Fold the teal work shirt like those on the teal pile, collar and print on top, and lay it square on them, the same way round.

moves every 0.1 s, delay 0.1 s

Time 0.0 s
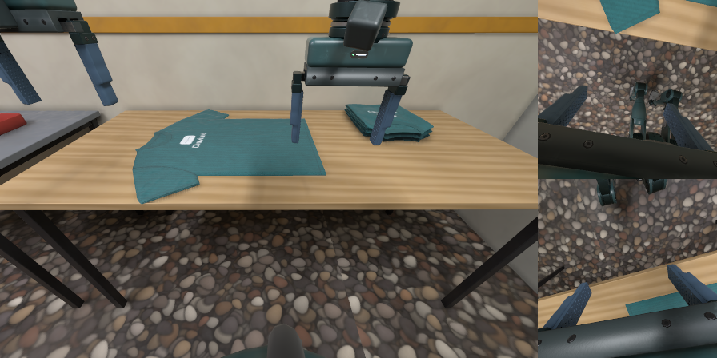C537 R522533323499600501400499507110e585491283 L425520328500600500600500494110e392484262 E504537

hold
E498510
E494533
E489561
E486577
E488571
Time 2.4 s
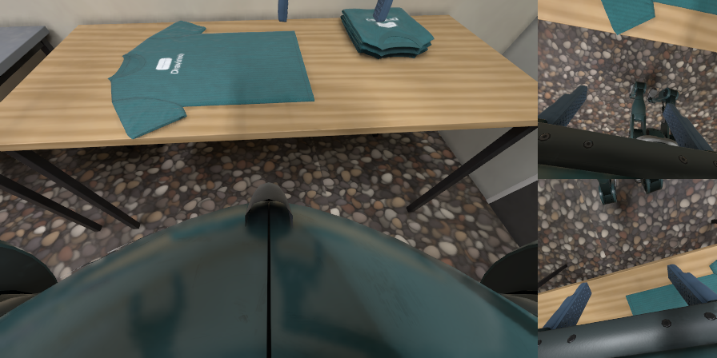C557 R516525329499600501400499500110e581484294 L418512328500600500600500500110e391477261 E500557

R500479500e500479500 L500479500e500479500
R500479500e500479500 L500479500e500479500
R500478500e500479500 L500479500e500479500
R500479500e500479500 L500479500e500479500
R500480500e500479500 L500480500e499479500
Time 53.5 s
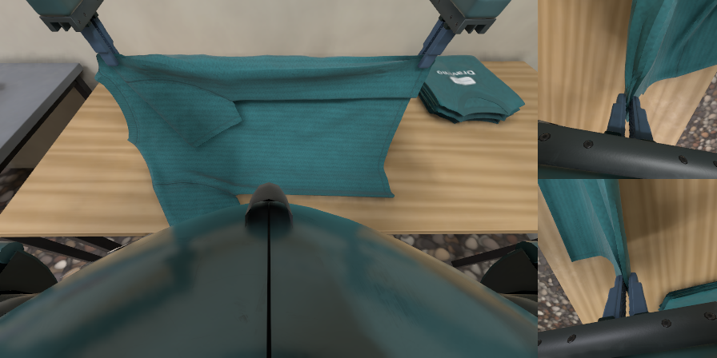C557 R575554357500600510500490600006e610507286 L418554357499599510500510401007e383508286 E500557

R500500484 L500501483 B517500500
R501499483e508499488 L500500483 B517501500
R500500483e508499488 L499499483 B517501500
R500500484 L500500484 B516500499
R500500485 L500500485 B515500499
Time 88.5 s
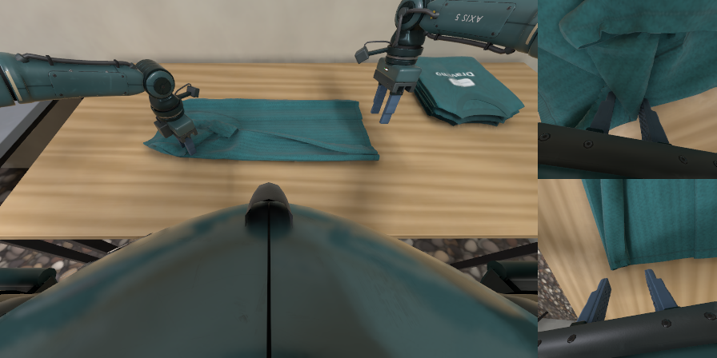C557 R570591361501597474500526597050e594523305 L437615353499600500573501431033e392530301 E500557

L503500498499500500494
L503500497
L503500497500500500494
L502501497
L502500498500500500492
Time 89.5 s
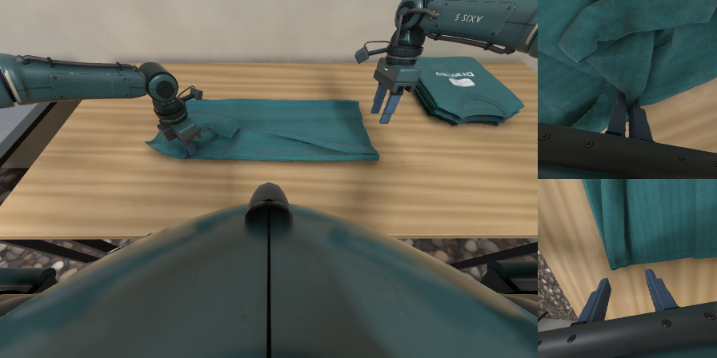C557 R570591361501597474500526597050e594523305 L440615350500600500573500431003e392530301 E500557

hold
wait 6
L499497499500501500500
L498493499500503500500
L497489498500505500500e497491497
L497488496500506499500
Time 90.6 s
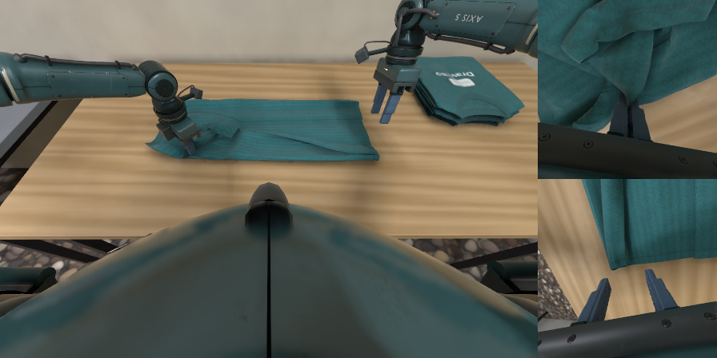C557 R570591361501597474500526597050e594523305 L440613350500600500571500430003e391530300 E500557

L496490495500508499500
L494493495500509500500
L493495494500511500500
L492496494500512500500
L491496493500512500500
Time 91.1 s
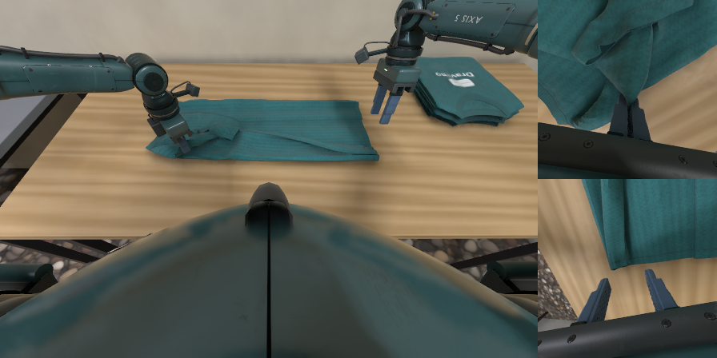C557 R570591361501597474500526597050e594523305 L437609348500600500560500420003e388527297 E500557

L490496492500512500500
L490497492500512500500
L490498491499513500500
L491499491499512500500
L491500491500512500500
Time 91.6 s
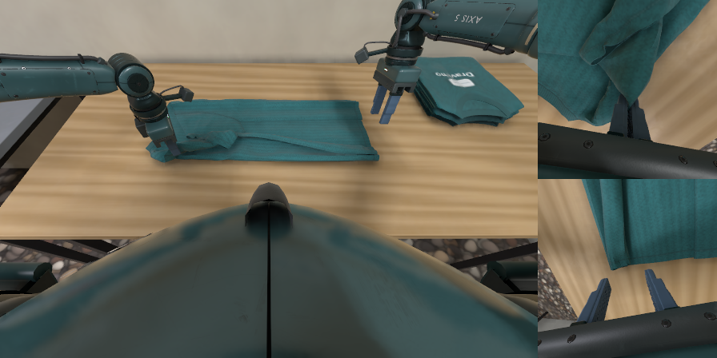C557 R570591361501597474500526597050e594523305 L432607344500600500541500409003e383527292 E500557

L491501491500512500500
L492502491500512500500
L493504491500512500500
L493506490500512500500e494498492
L493507489500512500500
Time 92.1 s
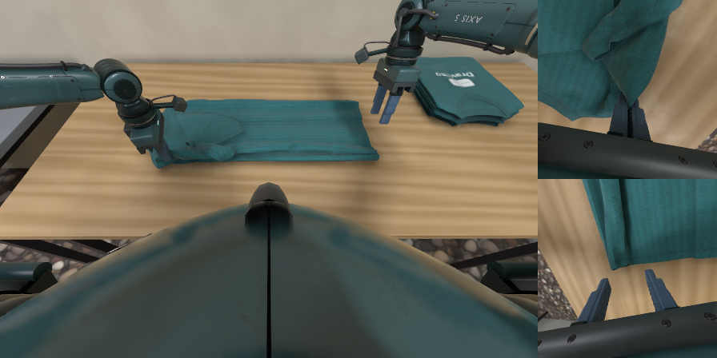C557 R570591361501597474500526597050e594523305 L428608339500600500521500402003e379528288 E500557

L493507490500511500500
L494508491500510500500
L495508491500509500500
L497506493500507500500
L498505496500505500500
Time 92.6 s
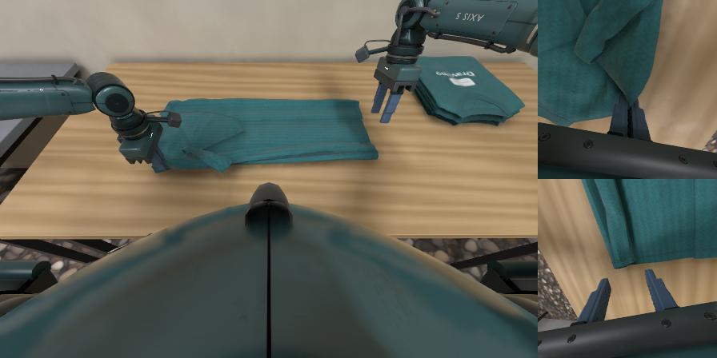C557 R570591361501597474500526597050e594523305 L425611334500600500502500400003e376528284 E500557

L499503498
L499501499
hold
hold
hold
L500499500500500500517
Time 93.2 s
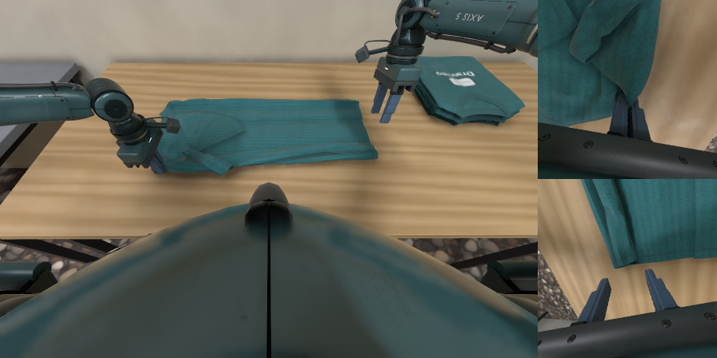C557 R570591361501597474500526597050e594523305 L424613333500600500497500400003e376528283 E500557

L500498499501500501533
L501497499
L501495499500501500528
L500492500
L500488500500500500514
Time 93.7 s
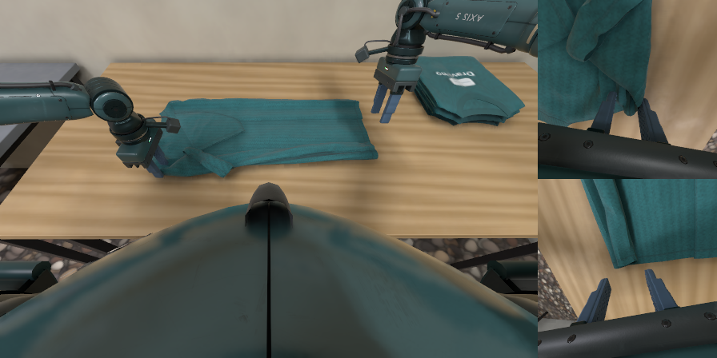C557 R570591361501597474500526597050e594523305 L424611332500600500497500400036e375528283 E500557

L502485501
L505483504
L510483510500503500500
L514485515500507500500
L518490519500510500500
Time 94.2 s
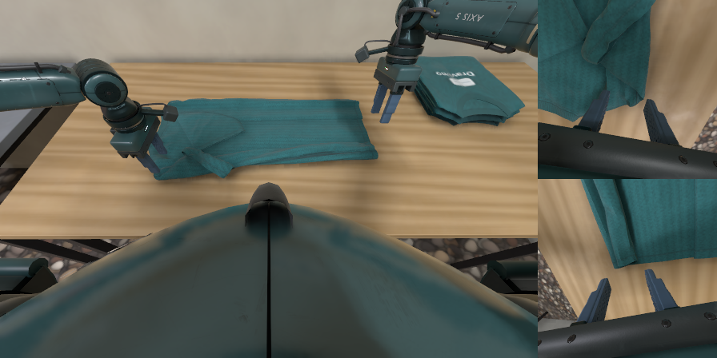C557 R570591361501597474500526597050e594523305 L426604334500600501496501400050e376525283 E500557

L521495521500511500500
L521500521500511500500e520497523
L519502519500510500500e519496520
L514504514500509500500e515499515
L510505509500506500500
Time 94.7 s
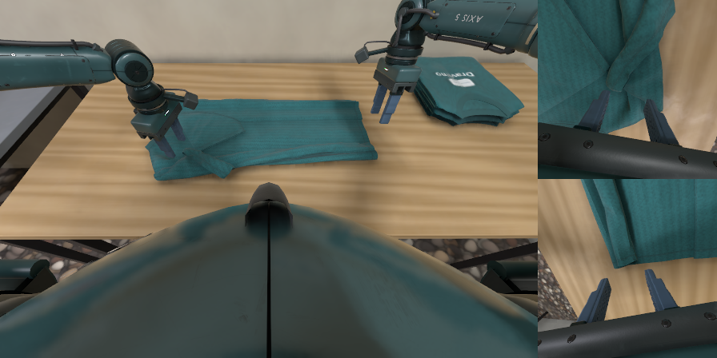C557 R570591361501597474500526597050e594523305 L436602344500600500477500403050e385524294 E500557

L505503504500503500500
hold
hold
L501502501501502500500
L501505502501505500497
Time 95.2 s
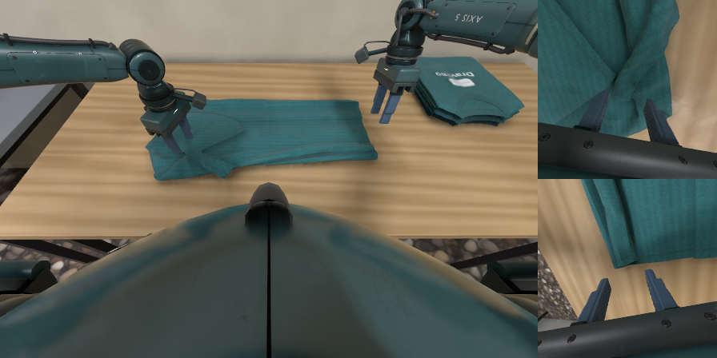C557 R570591361501597474500526597050e594523305 L439603347500600500471500404050e388524297 E500557

L502508502500507500500
L502509502500508500500
L502510502500509500500
L502511501500508500500
L501512501
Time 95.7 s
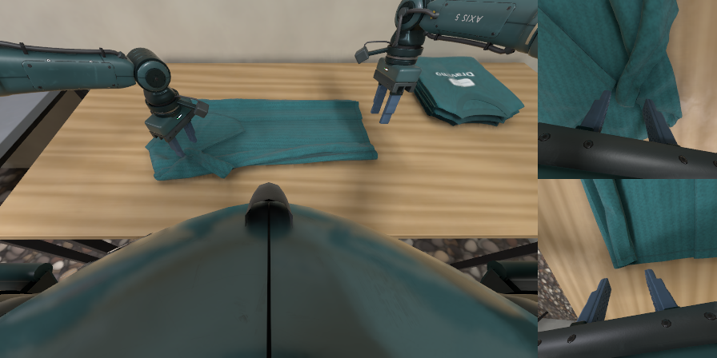C557 R570591361501597474500526597050e594523305 L440607348500600500459500409047e389526298 E500557

L501512501
L501511501
L500509501
L500507500
L500505500500500500493
